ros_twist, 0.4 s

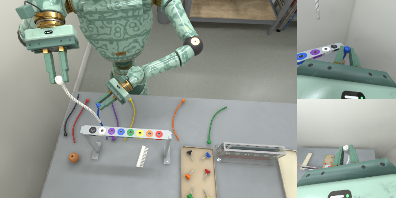R 636 -131 712, 86 3 -52, 4 -100 1, 18. L 529 -101 372, 53 -84 -14, -84 -54 0, 18. Base. Camera 960 49 1109, -51 7 -86, 14 99 0

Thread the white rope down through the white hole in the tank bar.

right_twist: {linear: {x: 0.000, y: -0.002, z: -0.007}, angular: {x: 0.00, y: 0.00, z: 0.00}}
right_gripper: {position: 0.000}
left_twist: {linear: {x: 0.000, y: 0.000, z: 0.000}, angular: {x: 0.00, y: 0.00, z: 0.00}}
left_gripper: {position: 0.000}
cmd_vel: {linear: {x: 0.000, y: 0.000}, angular: {z: 0.000}}
